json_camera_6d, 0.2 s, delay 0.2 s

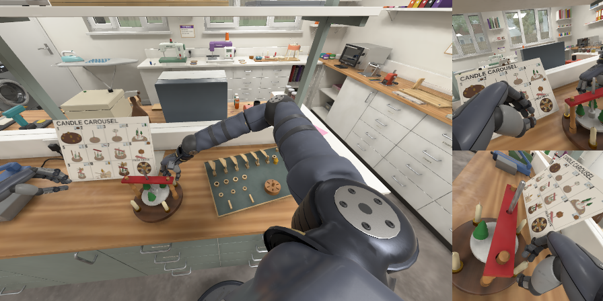R -237 116 677, -7 81 59, -93 -27 26, 30, tips 15 25 124, 24 70 125, 7 69 125, -10 41 62, -21 39 57. L -534 112 503, 53 33 78, 0 92 -39, 5, tips 15 -37 125, 21 -57 126, 4 -57 126, -12 -57 122, -28 -60 109. Base. Head -41 43. Camera 637, 0 -73 -68
{"right": {"position": [-0.237, 0.116, 0.677], "rotation": [-0.371, 0.526, -0.765, -0.926, -0.273, 0.262], "gripper": 0.030, "thumb": [0.015, 0.025, 0.124], "index": [0.024, 0.070, 0.125], "middle": [0.007, 0.069, 0.125], "ring": [-0.010, 0.041, 0.062], "little": [-0.021, 0.039, 0.057]}, "left": {"position": [-0.534, 0.112, 0.503], "rotation": [0.849, -0.210, -0.485, 0.002, 0.919, -0.395], "gripper": 0.005, "thumb": [0.015, -0.037, 0.125], "index": [0.021, -0.057, 0.126], "middle": [0.004, -0.057, 0.126], "ring": [-0.012, -0.057, 0.122], "little": [-0.028, -0.060, 0.109]}, "base": [0.000, 0.000, 0.000], "head": [-0.723, 0.750]}

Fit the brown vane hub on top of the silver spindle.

{"right": {"position": [-0.179, 0.087, 0.648], "rotation": [-0.373, 0.543, -0.753, -0.926, -0.268, 0.265], "gripper": 0.095, "thumb": [0.015, -0.009, 0.125], "index": [0.023, 0.101, 0.126], "middle": [0.007, 0.102, 0.126], "ring": [-0.010, 0.041, 0.065], "little": [-0.021, 0.039, 0.060]}, "left": {"position": [-0.534, 0.112, 0.503], "rotation": [0.849, -0.210, -0.485, 0.002, 0.919, -0.394], "gripper": 0.005, "thumb": [0.015, -0.036, 0.125], "index": [0.021, -0.057, 0.126], "middle": [0.004, -0.057, 0.126], "ring": [-0.012, -0.057, 0.122], "little": [-0.028, -0.059, 0.109]}, "base": [0.000, 0.000, 0.000], "head": [-0.721, 0.751]}
